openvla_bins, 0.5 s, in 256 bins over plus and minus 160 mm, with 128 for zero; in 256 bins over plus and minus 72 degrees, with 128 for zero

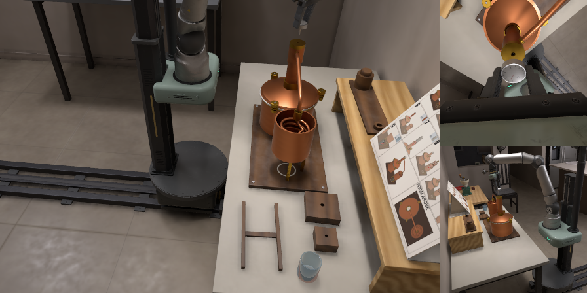R 257 -394 1149, -14 65 75, -71 46 -53, 39. Base. Camera 1596, 1 -75 -67

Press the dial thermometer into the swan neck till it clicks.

128 135 134 129 128 128 68 128 128 128
